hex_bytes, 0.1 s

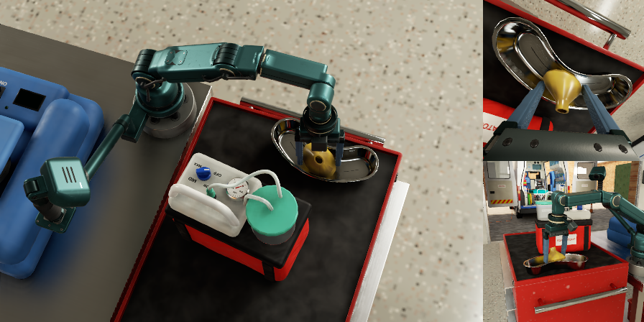R 44 1545 662, -1 99 -14, 100 0 -7, 71. Camera 1589, -7 92 39, 100 8 0

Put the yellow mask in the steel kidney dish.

800800800800800800000
